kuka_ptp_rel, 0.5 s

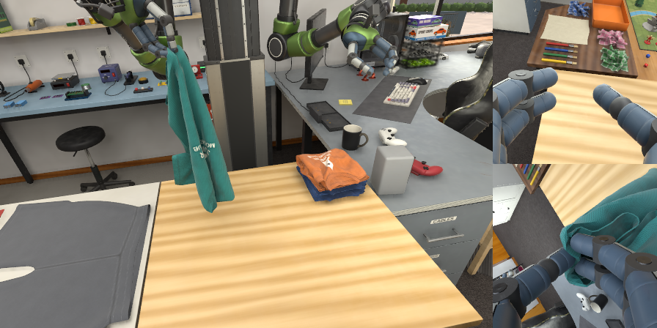R joints 27 -1 140 77 -92 140, 453 -193 513, 39 52 -76, -45 -62 -65, 0, tips 0 -8 145, 12 5 147, -12 6 147. L joints 32 -17 134 65 -85 50, 496 284 429, 89 1 -46, 2 -100 2, 30, tips 0 24 146, 12 -23 146, -12 -23 147. Torso joints 836. Base. Camera 1134 -121 632, -83 9 -55, 16 99 -7

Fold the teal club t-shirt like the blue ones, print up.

R: PTP_REL {A1 12.74, A2 -0.36, A3 -0.63, A4 9.72, A5 -8.60, A6 -2.03}
L: PTP_REL {A1 0.91, A2 2.64, A3 1.62, A4 -5.01, A5 -2.58, A6 13.54}
L: GRIP(30.2)
